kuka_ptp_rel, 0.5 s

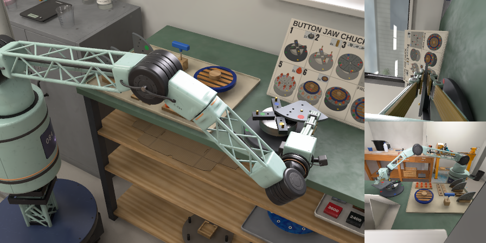R joints 24 77 52 89 91 142, 1108 -111 90, 38 92 0, -1 0 -100, 9. Torso joints 57. Base. Camera 778 -1314 1025, -7 78 -62, 100 6 -4

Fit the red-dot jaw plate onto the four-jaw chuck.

PTP_REL {A1 0.36, A2 0.13, A3 -0.02, A4 0.10, A5 0.51, A6 -0.63}
GRIP(23.9)
